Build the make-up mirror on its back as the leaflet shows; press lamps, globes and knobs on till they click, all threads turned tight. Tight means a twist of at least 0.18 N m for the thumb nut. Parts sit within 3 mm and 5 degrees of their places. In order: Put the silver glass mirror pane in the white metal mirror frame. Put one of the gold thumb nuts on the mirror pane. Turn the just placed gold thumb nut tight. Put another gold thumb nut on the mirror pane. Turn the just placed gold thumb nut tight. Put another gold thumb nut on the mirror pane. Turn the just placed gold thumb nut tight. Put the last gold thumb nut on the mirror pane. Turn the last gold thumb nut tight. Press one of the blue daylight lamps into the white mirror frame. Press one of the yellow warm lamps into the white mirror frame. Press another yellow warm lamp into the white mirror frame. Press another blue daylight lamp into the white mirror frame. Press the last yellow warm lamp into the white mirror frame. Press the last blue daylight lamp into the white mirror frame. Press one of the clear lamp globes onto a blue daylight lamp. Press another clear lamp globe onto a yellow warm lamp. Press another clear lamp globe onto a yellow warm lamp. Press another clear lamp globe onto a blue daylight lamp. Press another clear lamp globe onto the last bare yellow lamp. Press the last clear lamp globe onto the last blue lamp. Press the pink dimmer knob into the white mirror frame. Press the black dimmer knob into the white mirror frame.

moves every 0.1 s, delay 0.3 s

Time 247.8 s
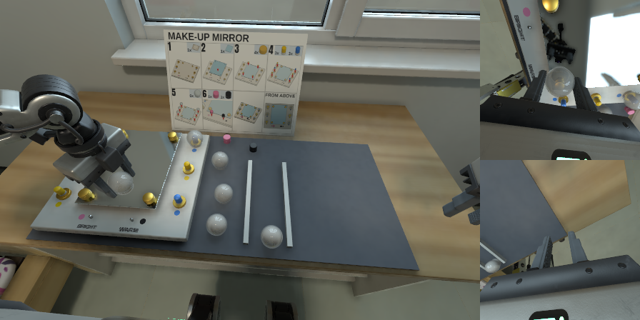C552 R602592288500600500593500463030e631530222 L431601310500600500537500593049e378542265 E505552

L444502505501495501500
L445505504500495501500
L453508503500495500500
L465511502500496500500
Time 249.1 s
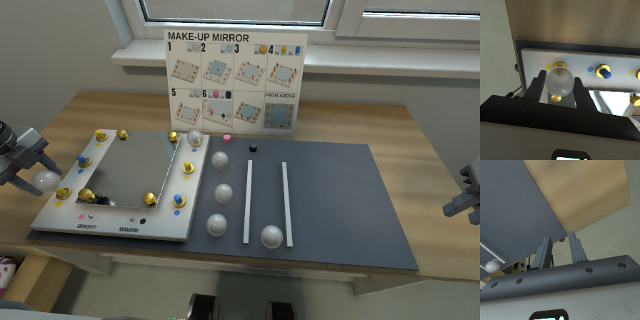C552 R602592288500600500593500463030e631530222 L388607313500600500523500597049e372530247 E505552

L500510500
L500507500
L500504500
hold
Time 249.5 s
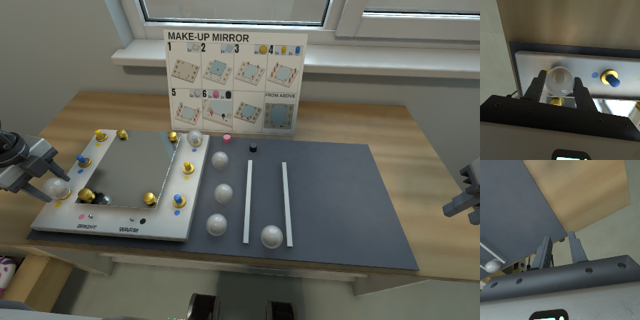C552 R602592288500600500593500463030e631530222 L388614313500600500523500597049e372532248 E505552

hold
L500504500
L500508500
L500509500
L500509500
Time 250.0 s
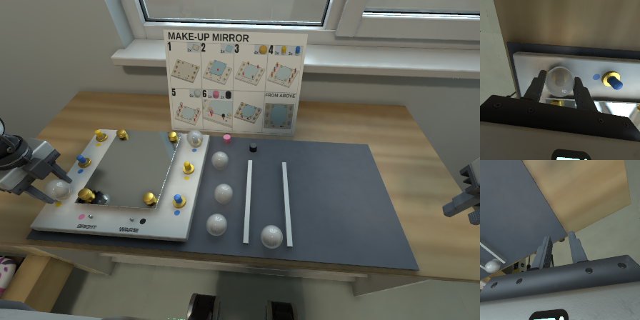C552 R602592288500600500593500463030e631530222 L388615313500600500523500597049e372532249 E505552

L500510500
hold
hold
L500505500
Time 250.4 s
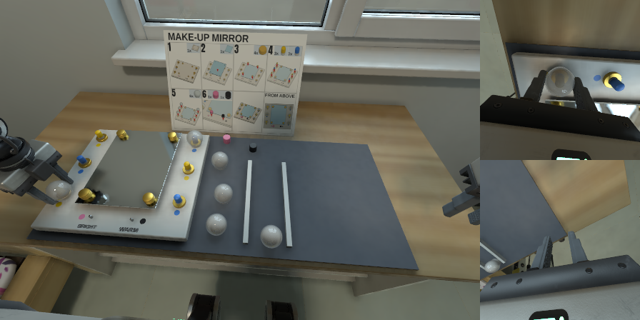C552 R602592288500600500593500463030e631530223 L387616314499600500523500597049e372533250 E505552

L500500500
L500498500
L500496500
hold
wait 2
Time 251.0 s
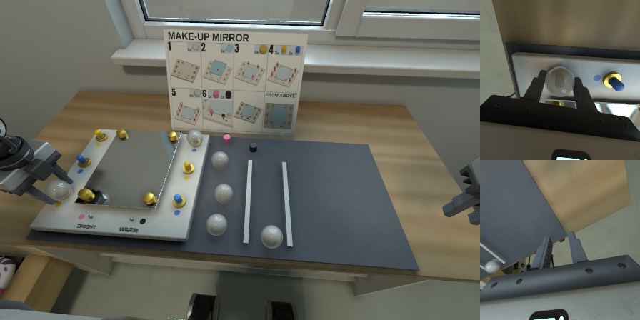C552 R602592288500600500593500463030e631530222 L388615313500600500523500597049e372532249 E505552

L500485500
L501472502
L501469512500501500500
L502476525500503500500
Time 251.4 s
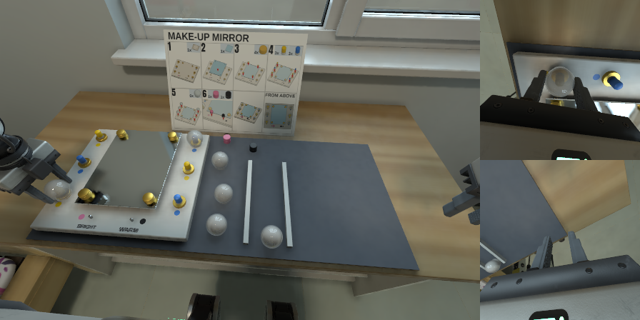C552 R602592288500600500593500463030e631530222 L388614313500600500523500597049e372531248 E505552

L503487540500504500500
L504497549500505500500e513523542
L504506546500504500500
L503510535500503500500
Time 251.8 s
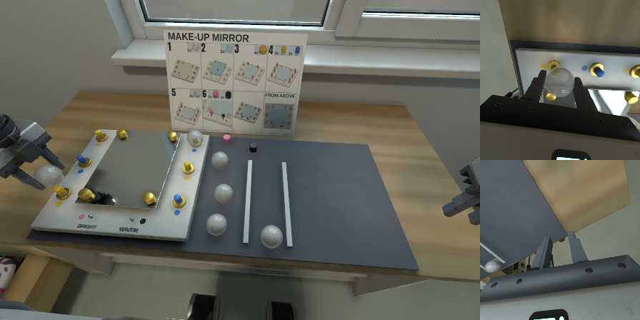C552 R602592288500600500593500463030e631530223 L388603318500600500525500597049e373532250 E505552

L502509518501502500500
L500504506
hold
hold
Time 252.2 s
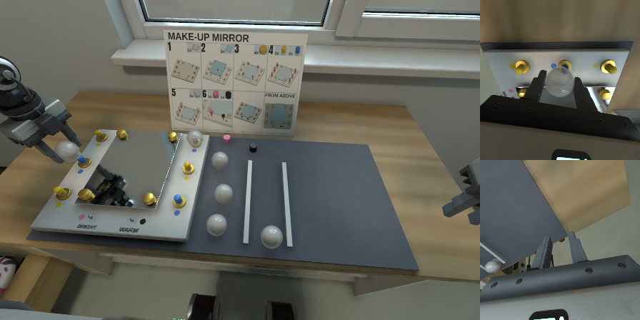C552 R602592288500600500593500463030e631530222 L390604337500600499531501595049e379541266 E505552

L499511500
L499520500
L500520499
L500514500
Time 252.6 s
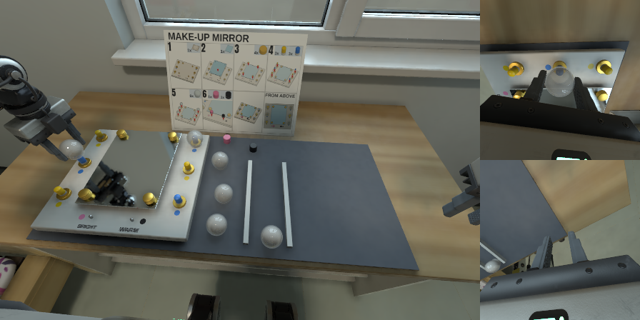C552 R602592288500600500593500463030e631530222 L390606338500600500532500595049e379542267 E505552

L500510500
L500507500
L500504500
hold
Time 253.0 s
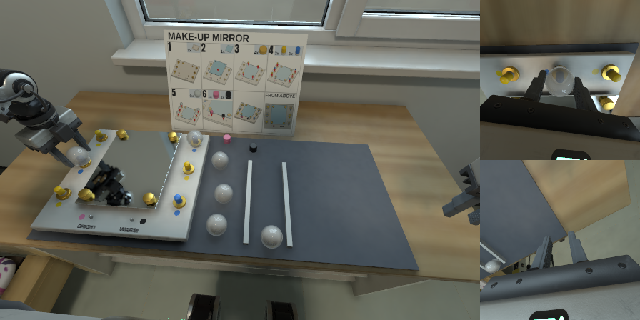C552 R602592288500600500593500463030e631530222 L390613338500600500531500595049e380544268 E505552

hold
hold
L500504500
L500509500
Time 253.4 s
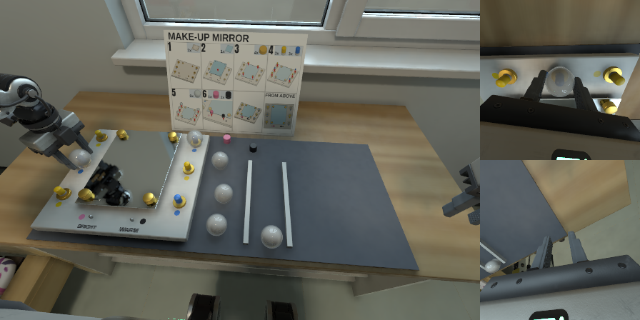C552 R602592288500600500593500463030e631530222 L390615338500600500531500595049e380545268 E505552

L500510500
L500511500
L500512500
hold
hold
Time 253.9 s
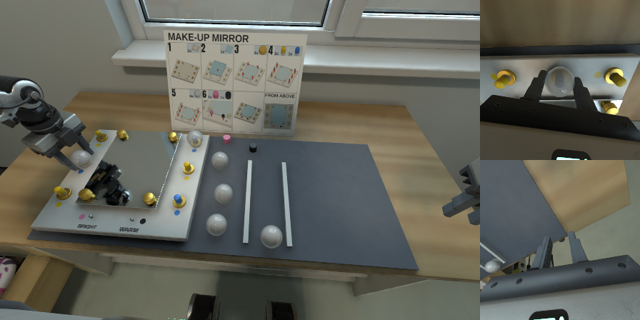C552 R602592288500600500593500463030e631530223 L389616339500600500531500595049e380545269 E505552

L500506500
L500501500
L500498500
L500496500
hold
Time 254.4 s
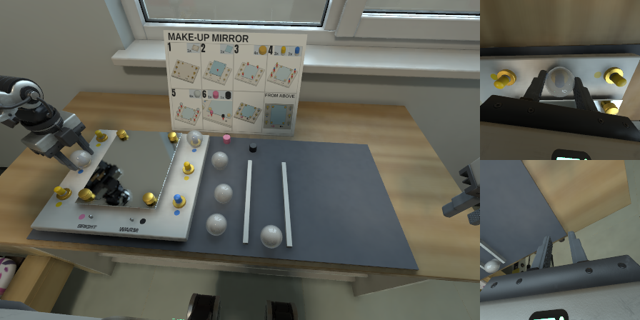C552 R602592288500600500593500463030e631530223 L389616338500600500531500595049e380545269 E505552

hold
hold
L500487500
L500475501500501500500
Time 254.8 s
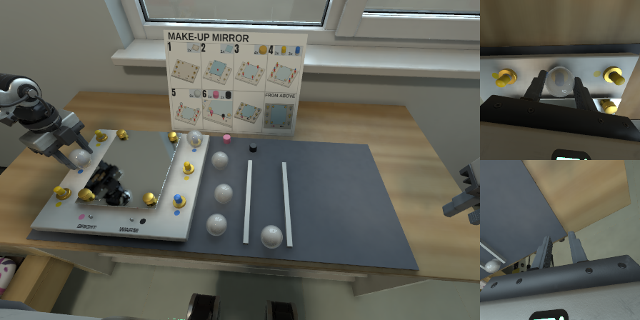C552 R602592288500600500593500463030e631530222 L390615338500600500531500595049e380545268 E505552

L500472505500505500500
L501478511499510500500
L502485519499515500500
L502491525500517500500
